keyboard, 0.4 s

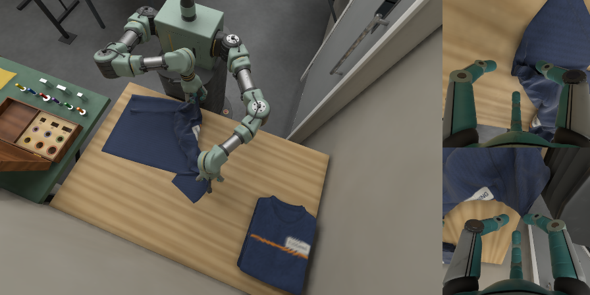R -85 858 552, 16 99 -6, 59 -4 81, 30, tips 0 -23 147, 20 11 147, -20 12 146. L -13 964 193, 0 100 0, -87 0 -49, 76, tips 0 46 147, 40 -23 147, -40 -23 147. Base. Camera 1822, 4 94 33, 100 -4 0

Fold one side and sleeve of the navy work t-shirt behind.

L> d1 r8
